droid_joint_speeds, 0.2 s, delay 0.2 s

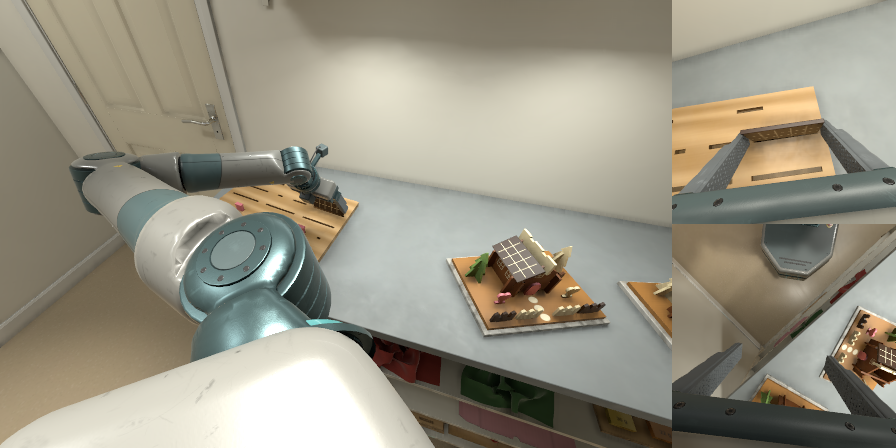R joints 104 17 -84 89 -77 100 -106, 601 -24 300, 0 0 -100, 0 100 0, 128. L joints 104 126 -116 125 -132 60 53, 300 724 58, 42 38 -83, 67 -75 0, 110. Torso joints 754. Base. Head 69 43. Camera 83 81 605, 26 68 -68, 93 -36 0

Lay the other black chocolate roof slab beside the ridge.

[0.00, 0.00, 0.00, 0.00, 0.00, 0.00, 0.00, 0.00, -0.08, -0.25, 0.23, -0.01, 0.49, 0.12, -0.60, 0.18, -0.001, 0.000, 0.000, 0.00, 0.00, 0.00]
